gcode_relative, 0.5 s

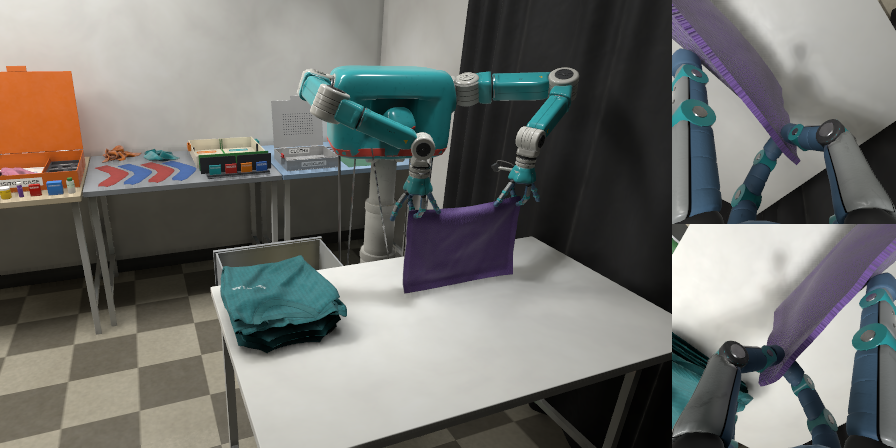R 437 -9 1069, -3 0 -100, 97 22 -3, 0, tips 0 -9 120, 83 0 119, 0 5 118, -75 0 122. L 356 365 1069, -3 -1 -100, -98 -21 3, 0, tips 0 6 120, 83 0 119, 0 -6 120, -85 0 117. Base. Camera 1773 -472 1615, -91 15 -39, 15 99 3

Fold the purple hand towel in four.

T1 G91 G1 X-34.1 Y-6.8 Z-20.3 A-1.5 B6.0 C-0.1 S0.0
T2 G91 G1 X-34.0 Y-7.7 Z-21.2 A-1.2 B5.7 C-0.1 S0.0
